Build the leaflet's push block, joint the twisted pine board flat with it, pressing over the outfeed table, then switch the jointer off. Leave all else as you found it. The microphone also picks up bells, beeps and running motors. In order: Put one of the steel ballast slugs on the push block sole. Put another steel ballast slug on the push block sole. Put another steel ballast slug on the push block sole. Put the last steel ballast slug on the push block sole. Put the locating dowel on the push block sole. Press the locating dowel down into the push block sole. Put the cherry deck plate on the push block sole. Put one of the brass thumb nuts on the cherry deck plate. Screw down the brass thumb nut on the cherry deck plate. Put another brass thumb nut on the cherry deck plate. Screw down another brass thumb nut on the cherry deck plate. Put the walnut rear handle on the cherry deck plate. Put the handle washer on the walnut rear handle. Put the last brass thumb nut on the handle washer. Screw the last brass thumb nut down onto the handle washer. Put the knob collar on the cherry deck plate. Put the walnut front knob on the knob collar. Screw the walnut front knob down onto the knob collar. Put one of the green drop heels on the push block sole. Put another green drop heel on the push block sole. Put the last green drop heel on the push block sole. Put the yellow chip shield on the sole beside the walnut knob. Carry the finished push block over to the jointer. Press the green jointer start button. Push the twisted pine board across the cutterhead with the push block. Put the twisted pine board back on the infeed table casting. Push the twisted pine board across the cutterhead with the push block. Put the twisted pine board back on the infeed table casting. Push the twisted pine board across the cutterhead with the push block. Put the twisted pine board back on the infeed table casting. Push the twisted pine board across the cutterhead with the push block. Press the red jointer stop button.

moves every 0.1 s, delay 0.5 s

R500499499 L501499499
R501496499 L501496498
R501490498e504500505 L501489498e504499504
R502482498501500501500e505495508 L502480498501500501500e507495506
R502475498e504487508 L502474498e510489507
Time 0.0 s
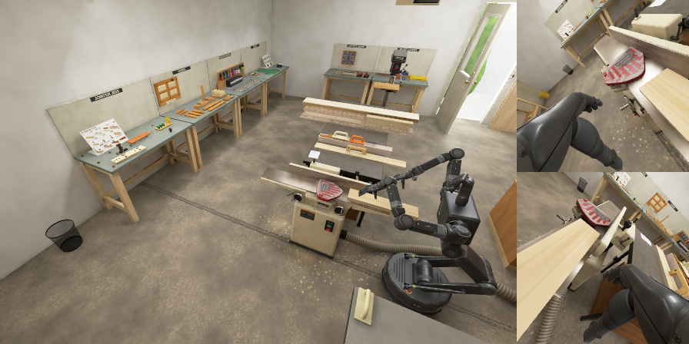C536 R800834648500600500411500546096t515488623i521606624m504606625r487607622l472604602e893755649 L713816597500600500589500455096t515512623i521394624m504394625r487393622l472396602e738801514

R502471499e503482505 L502471498e511483507
R500469499e502480503 L501470498e511481508
R500473499e501480502 L499474499e510481506
R499476499e500480502 L499477499e509481505
R500478498e500480502 L500479499e509481504
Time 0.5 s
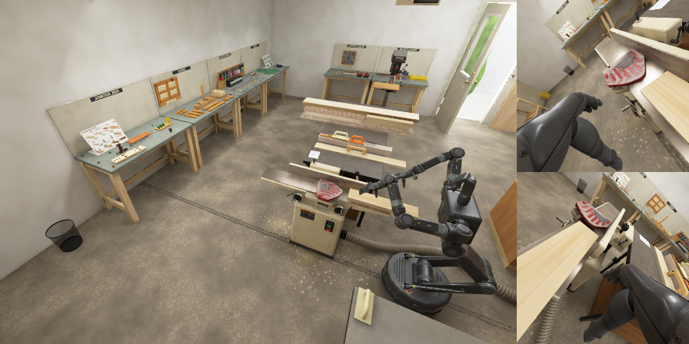C536 R800830647500600500411500545096t515488623i521606624m504606625r487607622l472604602e895754650 L713812597500600500589500455096t515512623i521394624m504394625r487393622l472396602e739800515

R500478498e500479501 L501478499e509481504
R501479499e499479501 L501479499e508482504
R500478499e499479501 L500479498e508482504
R500477499e499479501 L499478499e508481505
R500477499e499478501 L499478499500500500500e508481506
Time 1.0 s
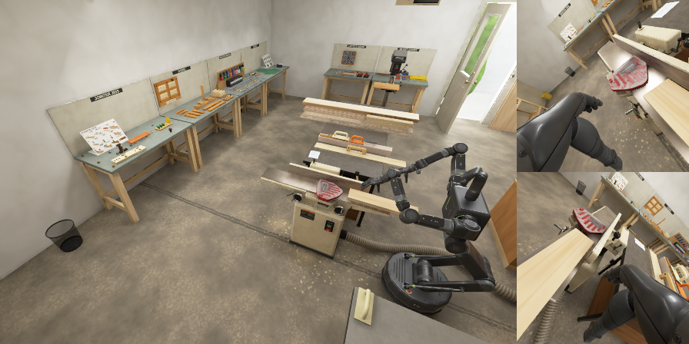C536 R800816648499600500411499545096t515488623i521606624m504606625r487607622l472604602e896744652 L714797597499600500589501455096t515512623i521394624m504394625r487393622l472396602e745790518

R500479499e498479502 L500480499e508483506
R500484499500500500500e497481503 L500485498e507488505
R500491499e497490503 L500492499500500500500e506495506
Re499498502 Le503502505
hold
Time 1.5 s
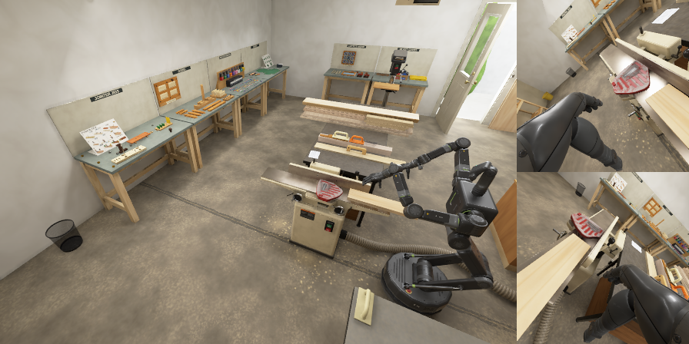C536 R800805648499600500411499546096t515488623i521606624m504606625r487607622l472604602e896733652 L714786597499600500589501454096t515512623i521394624m504394625r487393622l472396602e749781520

R500497498500500500500 L501498498500500500500
hold
L501497498
hold
L498497496
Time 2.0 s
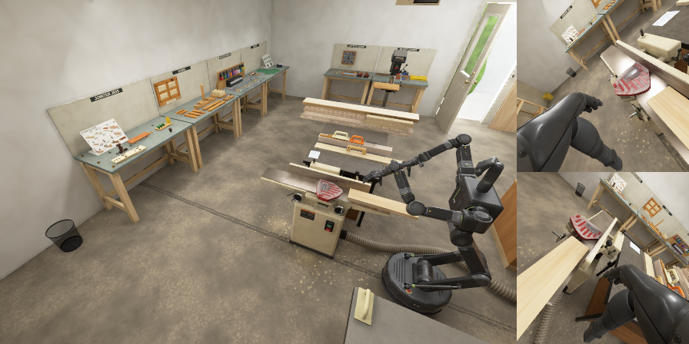C536 R800800648500600500411500546096t515488623i521606624m504606625r487607622l472604602e895726653 L713782597500600500589500455096t515512623i521394624m504394625r487393622l472396602e752776522

L495496490498502500500
L489493480496505501500
L484490470495507502500e490489478
L479487459494509502500e487485467
L476484449492511502500e488485462
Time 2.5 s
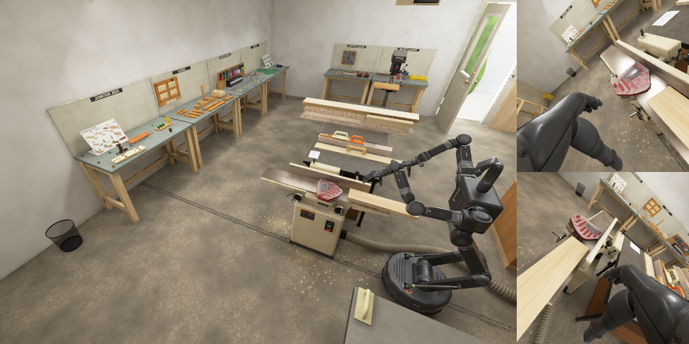C536 R800800648500600500411500546096t515488623i521606624m504606625r487607622l472604602e895726653 L713782597500600500589500455096t515512623i521394624m504394625r487393622l472396602e752777522

L475481440491513502500e489483457
R501499499 L476479433491515502500e491482450
L477477426492516502500e493480445
L481476422492517502500e498480441
L485476419493517502500e503482439
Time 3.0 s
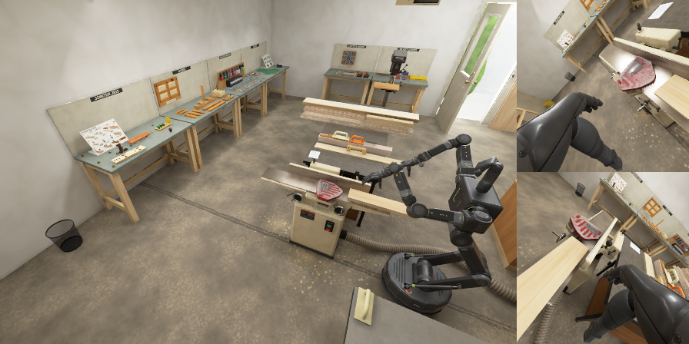C536 R799800648500600500411500546096t515488623i521606624m504606625r487607622l472604602e895726653 L705778584497600492584498445096t515512623i521394624m504394625r487393622l472396602e748773514

L490476418494518502500e507482438
L495479419496517502500e513486439
L500480424497516502500e516487444
L504482429498516503500e518493449
L507485438500515503500e519495455
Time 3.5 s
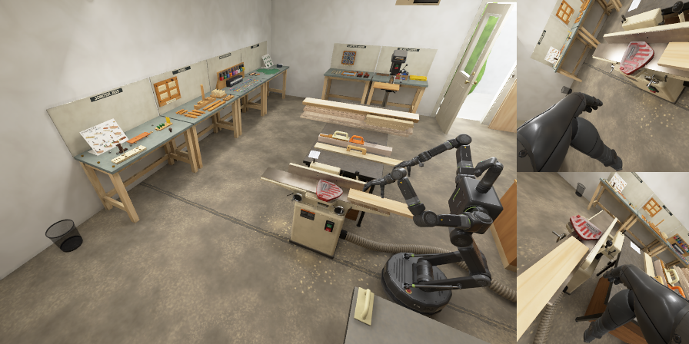C536 R800800648500600500411500546096t515488623i521606624m504606625r487607622l472604602e895726653 L693767548489597479566491425096t515512623i521394624m504394625r487393622l472396602e744764488

L509489448501512503500e519498461
L509490457501510503500e517496468
L508493468500508502500e514499477
L505496479500505502500e509499485
L503499489
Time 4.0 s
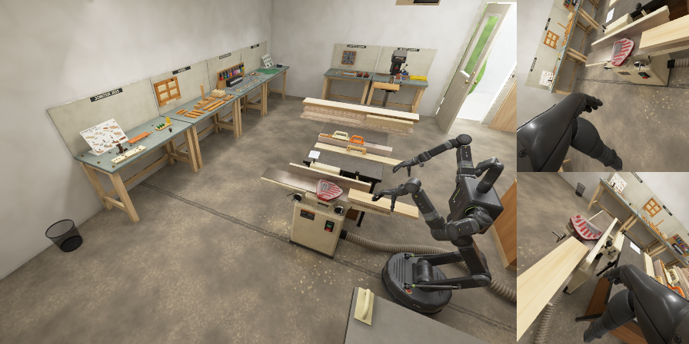C536 R799800647500600500411500546096t515488623i521606624m504606625r487607622l472604602e895726653 L691757510478595478542489410096t515512623i521394624m504394625r487393622l472396602e750757458

L501498497500501500500
hold
hold
hold
hold
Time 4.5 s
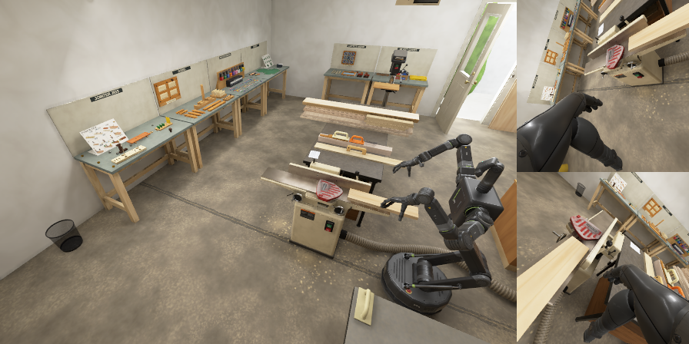C536 R800799647500600500411500546096t515488623i521606624m504606625r487607622l472604602e895726653 L694754492471594483529492405096t515512623i521394624m504394625r487393622l472396602e757757443

hold
L501498500
hold
L501498501
hold
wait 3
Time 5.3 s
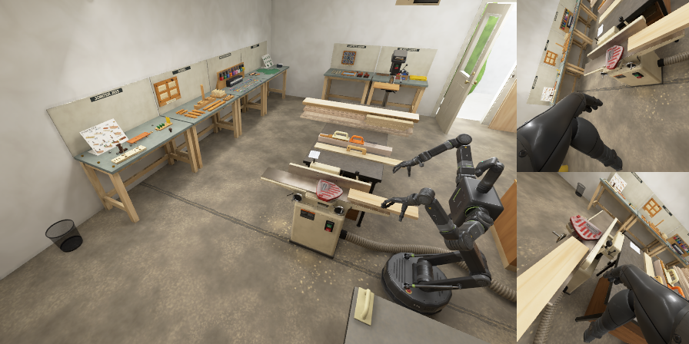C536 R800799647500600500411500546096t515488623i521606624m504606625r487607622l472604602e895726653 L694754492471594484529492405096t515512623i521394624m504394625r487393622l472396602e758756443

R501498502
R502497506500501500500
R503495511501502501500
R504493516501503502500
R505491520502503502500
R507490524502504502500
R509489528502504502500e518516502
R511488531502505503500e520520503
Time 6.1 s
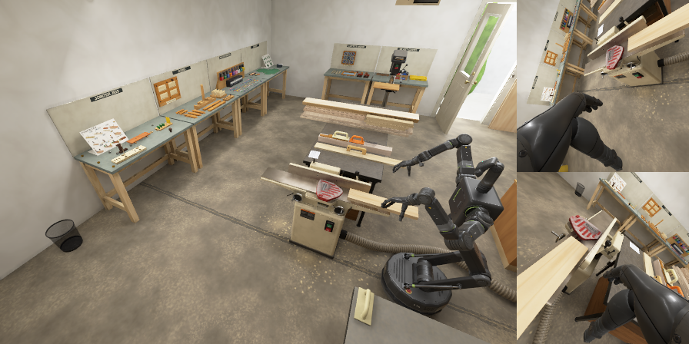C536 R800799649500600500411500546096t515488623i521606624m504606625r487607622l472604602e895726653 L694754492471594484529492405096t515512623i521394624m504394625r487393622l472396602e758756443

R513489532502505502500e520522503
R514490533502505502500e519523503
R514493533501504502500e518526504
R514495532500503502500e516528504
R513499530499502501500e513531505
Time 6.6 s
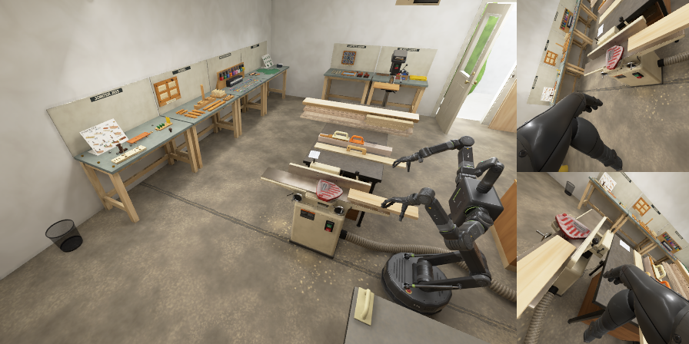C536 R803794660496600503414495552096t515488623i521606624m504606625r487607622l472604602e902731654 L694754492471594484529492405096t515512623i521394624m504394625r487393622l472396602e758756443

R511502527498501501500e509534506
R508504525498499501500e504536507
R504507521498497500500e499537508
R499509516498495499500e491537510
R493509512498493499500e486534510
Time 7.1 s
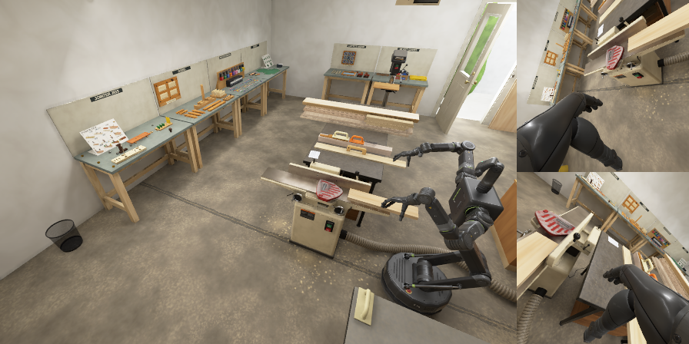C536 R810791677492600505419491557096t515488623i521606624m504606625r487607622l472604602e912744655 L694754492471594484529492405096t515512623i521394624m504394625r487393622l472396602e758756443

R487509508498491499500e480534511
R482509503498489498500e475531511
R477504499500487498500e469523511
R472501495501484497500e465519510
R469497491502483497500e460512510
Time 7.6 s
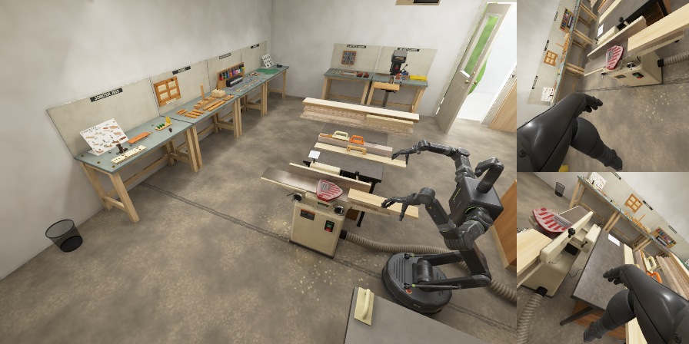C536 R812794687492600501416493554096t515488623i521606624m504606625r487607622l472604602e913762659 L694754492471594484529492405096t515512623i521394624m504394625r487393622l472396602e757757443

R466492488504482497500e459507508
R466487486506481497500e459501506
R466483484507481496500e456493505
R468479483508481496500e458488503
R470475483509482496500e460484501
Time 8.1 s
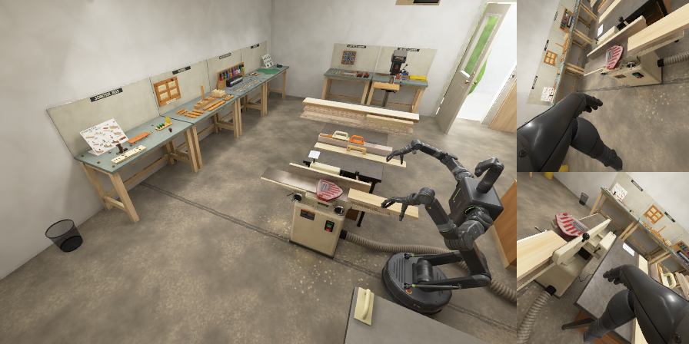C536 R801797688496600497406497533096t515488623i521606624m504606625r487607622l472604602e900775664 L694754492471594483529492405096t515512623i521394624m504394625r487393622l472396602e758757443

R473472483510482496500e462479499 L501498499
R476471484511483496500e465477497
R479469484512484496500e467476495
R482468485512486496500e472474494
R485469486512488496500e476472492
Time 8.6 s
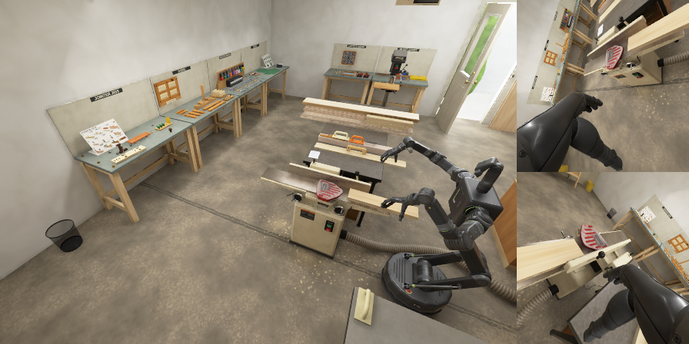C536 R784790681502600508400502501096t515488623i521606624m504606625r487607622l472604602e878775668 L694754492471594483529492405096t515512623i521394624m504394625r487393622l472396602e758757443

R489470488511489496500e481474492
R491471489510490496500e482475491
R494474491510492497500e487479492
R495476492509494498500e488479492
R497479493507495498500e491482493
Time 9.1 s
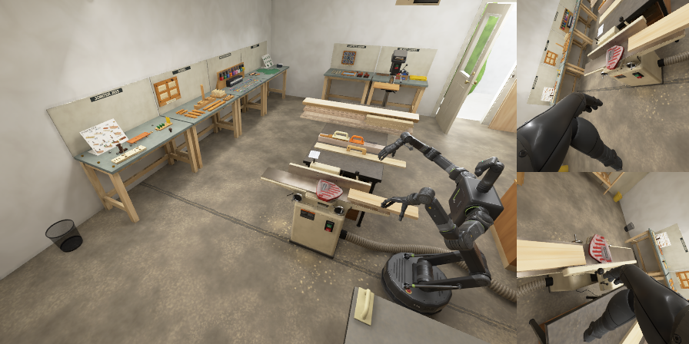C536 R773775674505596528404513475096t515488623i521606624m504606625r487607622l472604602e861763666 L694754492471594484529492405096t515512623i521394624m504394625r487393622l472396602e758756443

R499484495505496498500e493486494
R500488497504497499500
R501493498503498499500
hold
hold
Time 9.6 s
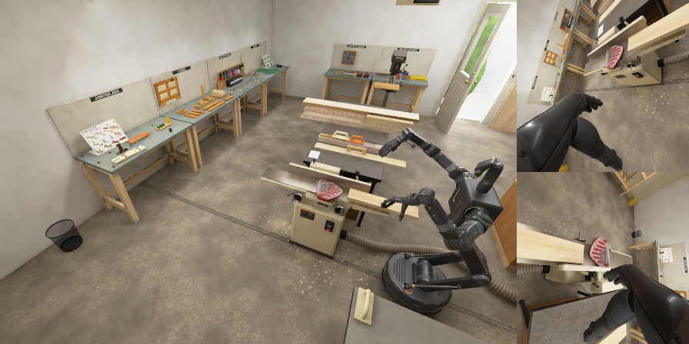C536 R768762670506589545410524464096t515488623i521606624m504606625r487607622l472604602e853751662 L694754492471594484529492405096t515512623i521394624m504394625r487393622l472396602e758756443

hold
hold
hold
R502499500
hold
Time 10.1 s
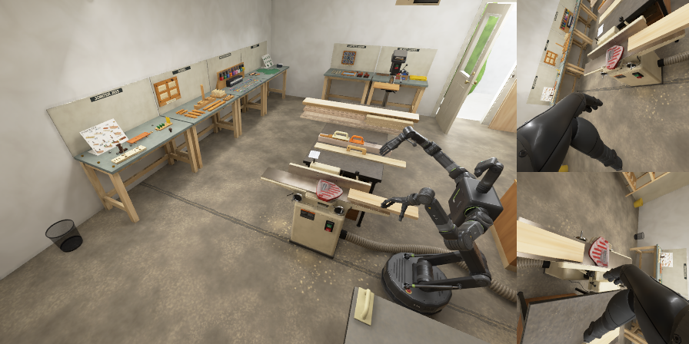C536 R768758669506586550412528462096t515488623i521606624m504606625r487607622l472604602e851747660 L694754492471594484529492405096t515512623i521394624m504394625r487393622l472396602e758757443

hold
R502498500
B502502500
B506507500
B511514500
B515520500
B520526500
B524531500
B528537499
B532541499
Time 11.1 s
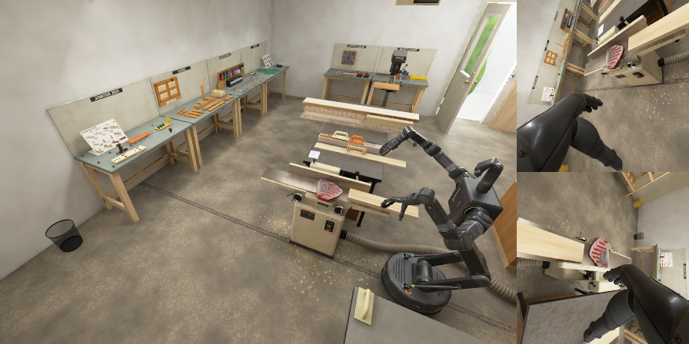C536 R767757669506587550412527462096t515488623i521606624m504606625r487607622l472604602e849747660 L692753492471594483529492405096t515512623i521394624m504394625r487393622l472396602e756757443

B535545499
B538549500
B540552500
R500499499 B542554500
B543556499
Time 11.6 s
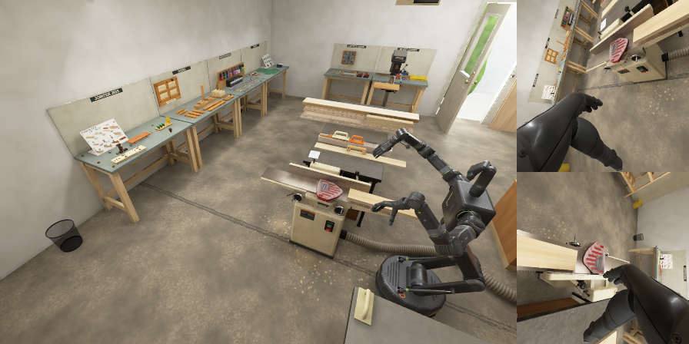C536 R748757660506586550412528462096t515488623i521606624m504606625r487607622l472604602e833747652 L673754483471594483529492404096t515512623i521394624m504394625r487393622l472396602e739757435

B543556499
B544556499
B544557500
B544556500
B542553499
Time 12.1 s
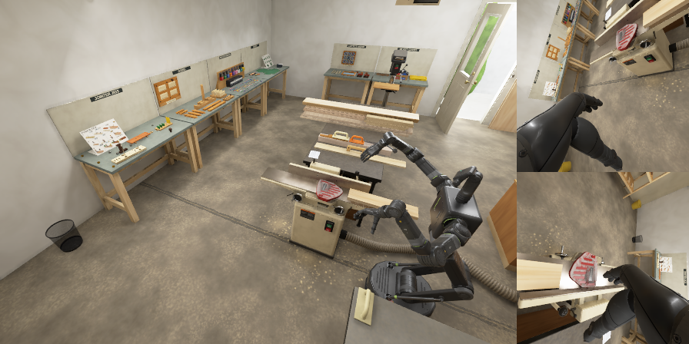C536 R716757645506586550412528462096t515488623i521606624m504606625r487607622l472604602e802747638 L641754468471594484528492404096t515512623i521394624m504394625r487393622l472396602e708757421

B540551499
B537548500
B534545500
B531541499
B528536499
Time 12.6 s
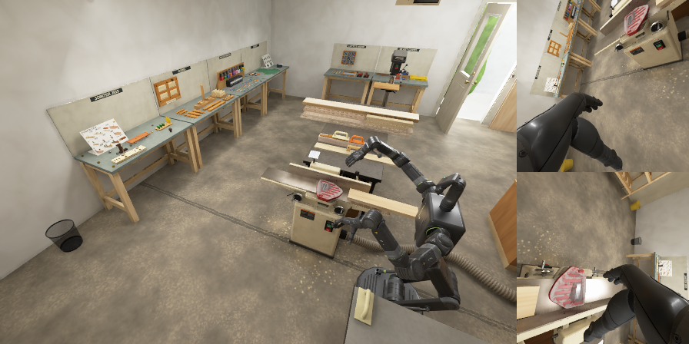C536 R681757629506586550412528463096t515488623i521606624m504606625r487607622l472604602e768747622 L606754452471594484528492404096t515512623i521394624m504394625r487393622l472396602e673757405

B524531500
B519525500
B515519500
B510513500
B505507500
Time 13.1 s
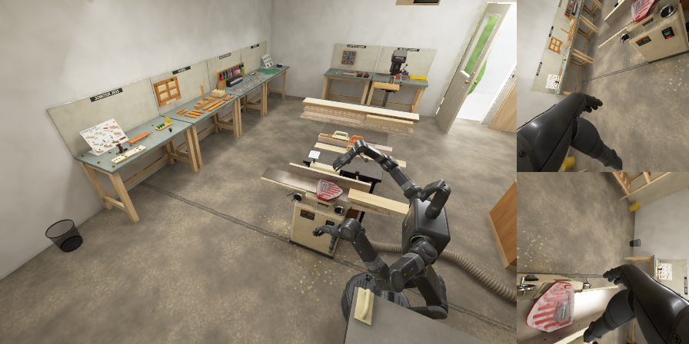C536 R654757616506586550411528463096t515488623i521606624m504606625r487607622l472604602e739747608 L578754440471594484528492404096t515512623i521394624m504394625r487393622l472396602e644757391

B503502500
B504500500
B507500500
B512500500
B517500500
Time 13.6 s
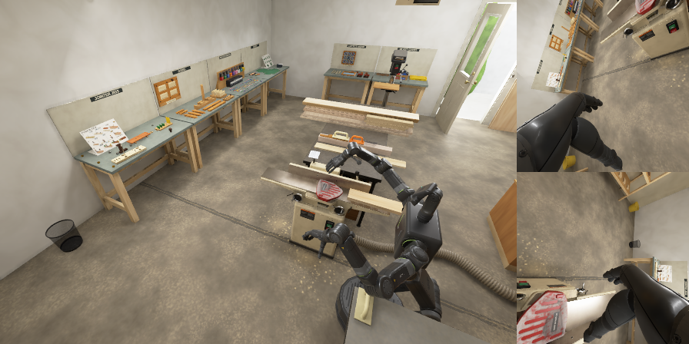C536 R641758610506586550411528463096t515488623i521606624m504606625r487607622l472604602e725747602 L565754434471594484528492404096t515512623i521394624m504394625r487393622l472396602e630756385

B521500500
B524500500
B528500500
B531500500
B535500500
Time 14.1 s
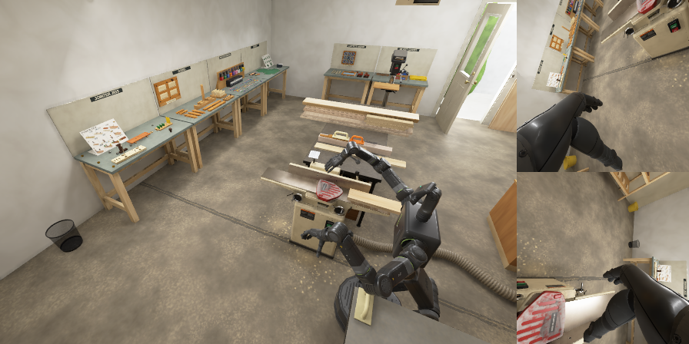C536 R639757612506586550411528463096t515488623i521606624m504606625r487607622l472604602e721747603 L563754436471594484528492404096t515512623i521394624m504394625r487393622l472396602e626757386

B539500500
B542500499
B545500499
R500500501 B548500500
B550500500
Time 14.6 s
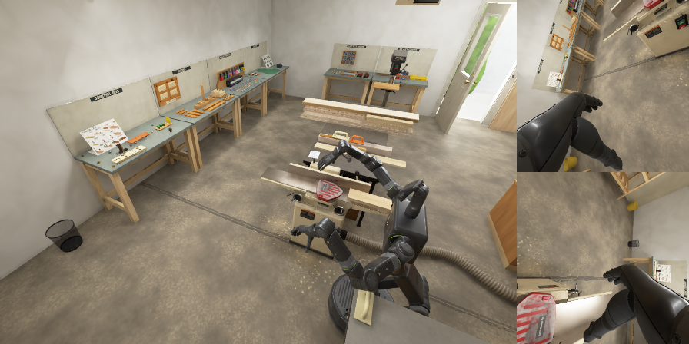C536 R625757619506586550411528463096t515488623i521606624m504606625r487607622l472604602e709747609 L550754442471594484528492404096t515512623i521394624m504394625r487393622l472396602e614757392

B553500500
B556500500
B557500500
B560500500
B562500500
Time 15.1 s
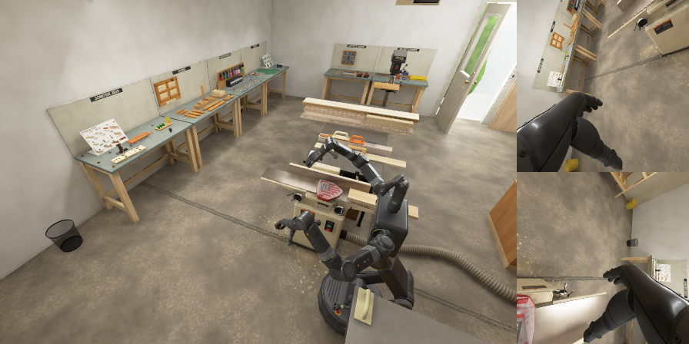C536 R604757630506586550411528463096t515488623i521606624m504606625r487607622l472604602e689747620 L528754454471594484528492404096t515512623i521394624m504394625r487393622l472396602e594757403

B563500500
B564500499
B565500499
B566500500
B566500500
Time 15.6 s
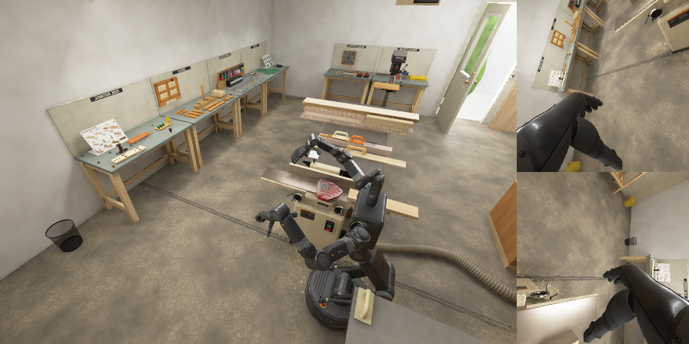C536 R577757644506586550411528463096t515488623i521606624m504606625r487607622l472604602e662747634 L501754468471594484528492404096t515512623i521394624m504394625r487393622l472396602e567757417

B566500500
B565500500
B566500500
B566500500
B565500500
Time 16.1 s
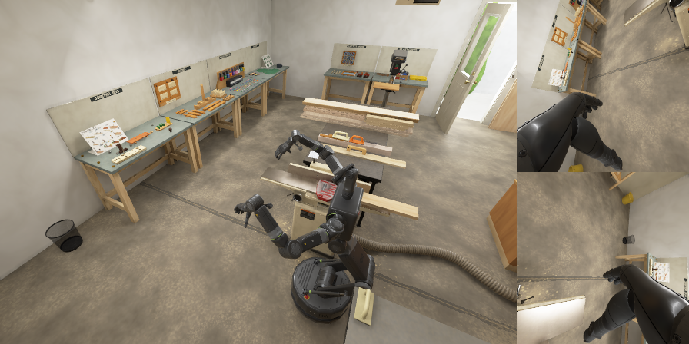C536 R545758661506586550411528463096t515488623i521606624m504606625r487607622l472604602e631747650 L469754485471594484528492404096t515512623i521394624m504394625r487393622l472396602e536757433

B564500500
B562500499
B560500499
B558500500
B556500500
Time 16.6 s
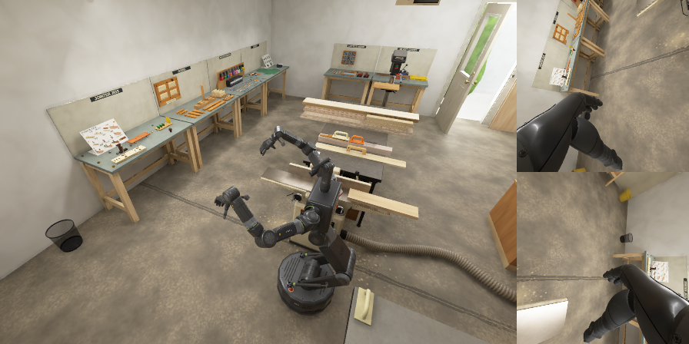C536 R514757677506586550411528463096t515488623i521606624m504606625r487607622l472604602e600747666 L438754501471594484528492404096t515512623i521394624m504394625r487393622l472396602e505757450

B554500500
B551500500
B549500500
B546500500
B543500500
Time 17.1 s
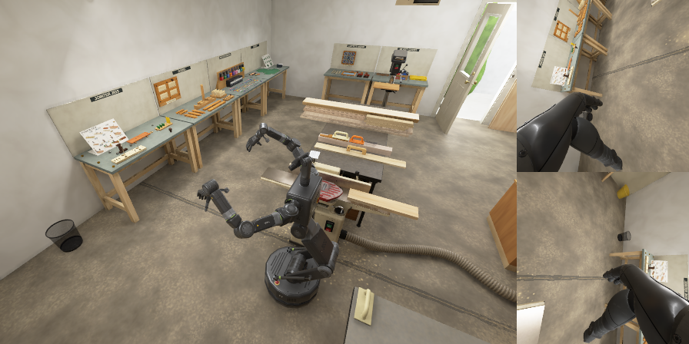C536 R485758693506586550411528463096t515488623i521606624m504606625r487607622l472604602e571747682 L409754517471594484528492404096t515512623i521394624m504394625r487393622l472396602e475757465

B539500500
B536500500
B533500500
B529500500
B524500500
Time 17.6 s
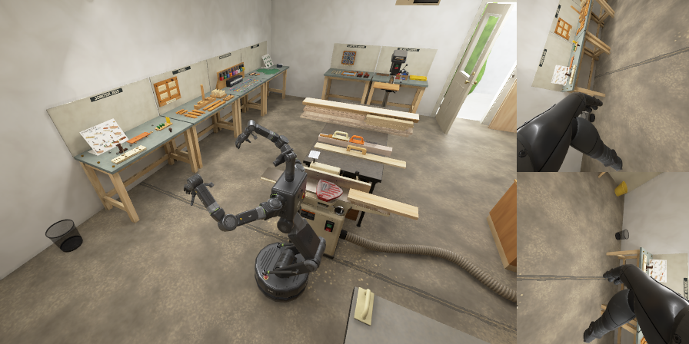C536 R462758705506586550411528463096t515488623i521606624m504606625r487607622l472604602e547747695 L385754529471594484528492404096t515512623i521394624m504394625r487393622l472396602e451757478

B521500500
B517500500
B513500500
B508500500
B504500500
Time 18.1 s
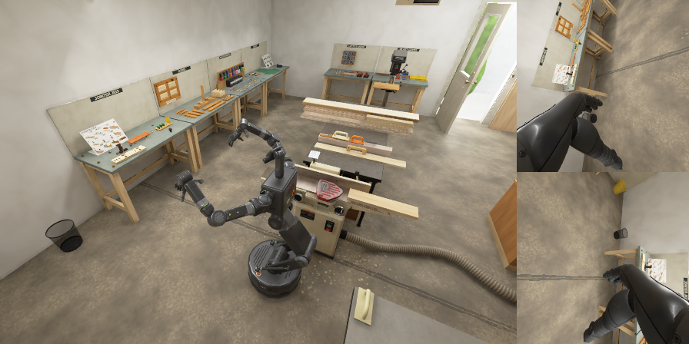C536 R446758714507586550411528463096t515488623i521606624m504606625r487607622l472604602e530747703 L369754538471594484528492404096t515512623i521394624m504394625r487393622l472396602e434757487

B502500500
B503499500
B505498500
B508497500
B511497500
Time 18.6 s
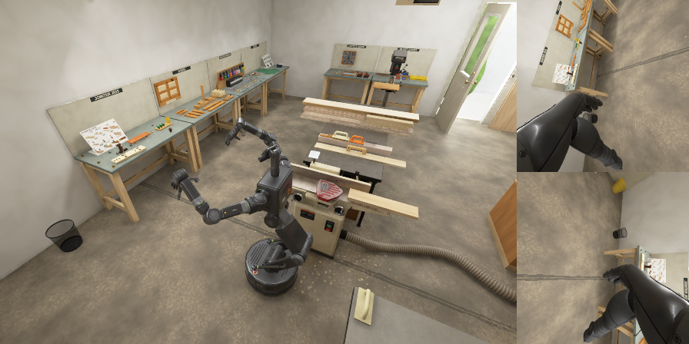C536 R439758717507586550411528463096t515488623i521606624m504606625r487607622l472604602e523747707 L363754541471594484528492404096t515512623i521394624m504394625r487393622l472396602e427757491

B514496500
B517495500
B520494500
B522493500
B525492500
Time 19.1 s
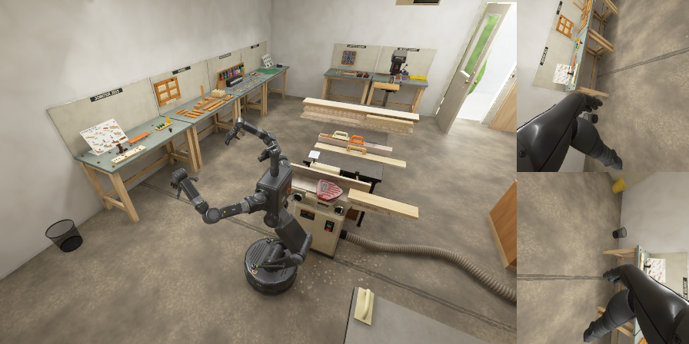C536 R438757719506586550411528463096t515488623i521606624m504606625r487607622l472604602e521747709 L362754543471594484528492404096t515512623i521394624m504394625r487393622l472396602e425757493

B527492500
B530491500
B533490500
B536490500
B538489500
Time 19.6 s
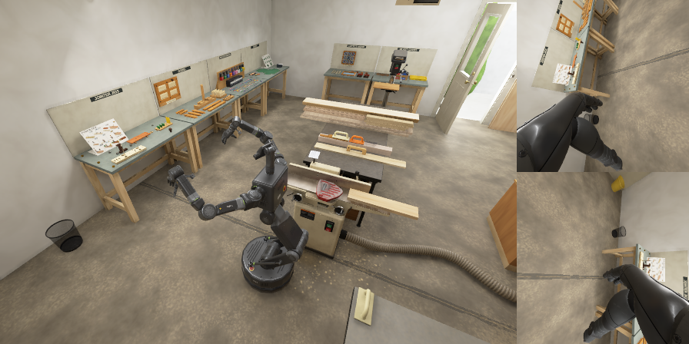C536 R431757725506586550411528463096t515488623i521606624m504606625r487607622l472604602e514747716 L355754549471594484528492404096t515512623i521394624m504394625r487393622l472396602e418757500

B539488500
B542487500
B545487500
B547486501
B549485501
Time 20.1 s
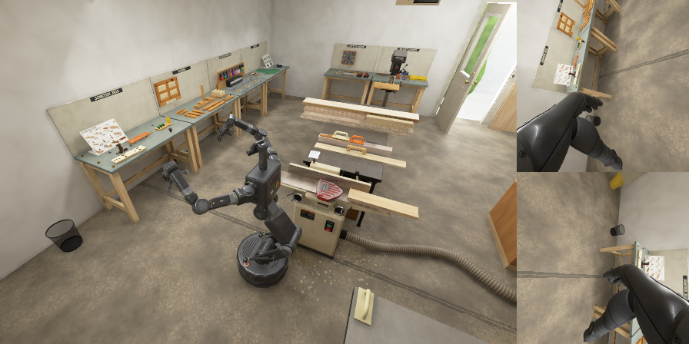C536 R417757739506586550411528463096t515488623i521606624m504606625r487607622l472604602e501747728 L341754563471594484528492404096t515512623i521394624m504394625r487393622l472396602e405757512

B550485500
B552484500
B555483500
B556483500
B557483500
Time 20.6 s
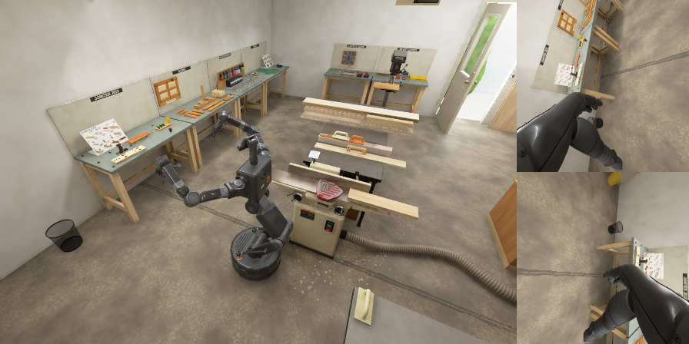C536 R399757756506586550411528463096t515488623i521606624m504606625r487607622l472604602e484747745 L323754580471594484528492404096t515512623i521394624m504394625r487393622l472396602e388757529

B558483501
B561482501
B561482500
B563481500
B564481500
